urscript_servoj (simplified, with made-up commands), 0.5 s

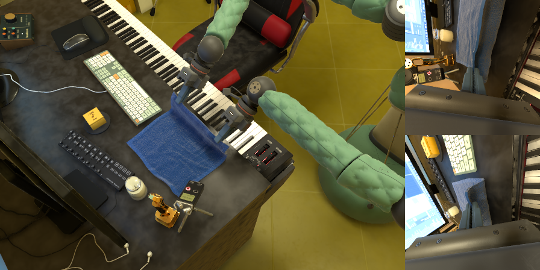R joints 65 88 -68 114 61 -46 -53, 751 -606 88, 73 0 -68, -68 0 -73, 3. L joints 91 -9 -96 88 -140 86 5, 753 -395 87, 77 -8 -63, -63 6 -78, 3. Torso joints 499. Camera 1074 -8 993, -28 -42 -87, -76 64 -7
right: servoj([1.1284, 1.5341, -1.1885, 1.9837, 1.0632, -0.8015, -0.9244])
right: rq_move(249)
left: servoj([1.5870, -0.1488, -1.6795, 1.5287, -2.4502, 1.4973, 0.0919])
left: rq_move(249)
set_torso([0.499])

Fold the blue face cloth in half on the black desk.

right: servoj([1.2134, 1.3549, -1.1897, 1.7897, 1.1793, -0.9814, -1.0626])
right: rq_move(255)
left: servoj([1.5835, -0.1453, -1.6732, 1.4100, -2.4252, 1.4097, 0.0050])
left: rq_move(255)
set_torso([0.501])
